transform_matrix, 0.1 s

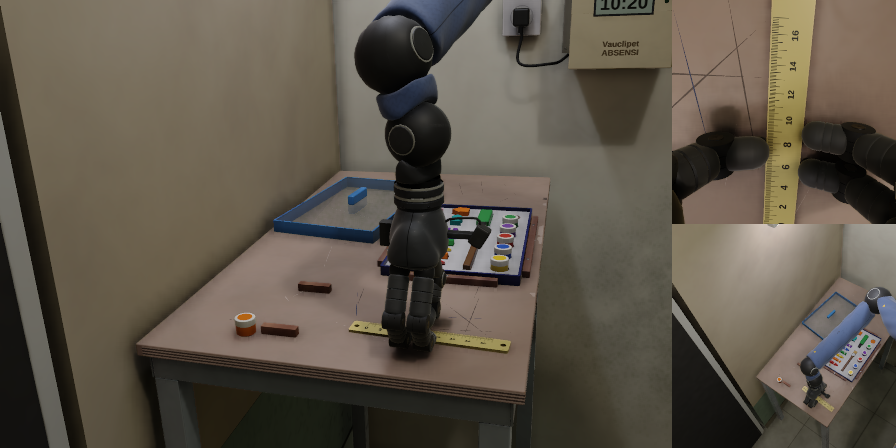R 616 -178 3, 0 -1 -100, 8 100 -1, 22, tips 0 -22 159, 15 22 160, -15 22 160. Base. Camera 464 622 437, 29 -90 -32, -96 -29 -5
matrix: -0.997 0.077 -0.003 0.616 0.077 0.997 -0.006 -0.178 0.003 -0.006 -1.000 0.003; gripper: 0.022; thumb: 0.000 -0.022 0.159; index: 0.015 0.022 0.160; middle: -0.015 0.022 0.160
base: 0.000 0.000 0.000

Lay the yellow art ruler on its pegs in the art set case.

matrix: -0.997 0.077 -0.002 0.616 0.077 0.997 -0.006 -0.178 0.002 -0.006 -1.000 0.003; gripper: 0.017; thumb: 0.000 -0.023 0.159; index: 0.015 0.016 0.160; middle: -0.015 0.019 0.160
